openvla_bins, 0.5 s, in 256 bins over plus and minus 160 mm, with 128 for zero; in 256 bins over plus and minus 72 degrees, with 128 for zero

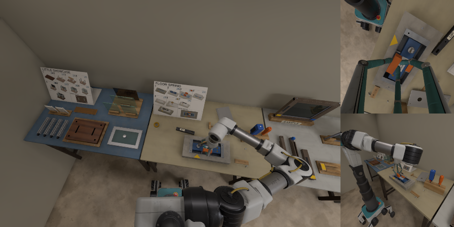R 254 250 1051, 1 51 86, 22 -84 49, 18, tips 0 -22 199, 9 8 198, -9 8 198. Base. Camera 1159, -1 -50 -87

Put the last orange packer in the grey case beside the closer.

129 132 136 128 127 126 5 128 128 128 129 127 128 129 128 128 128 128 128
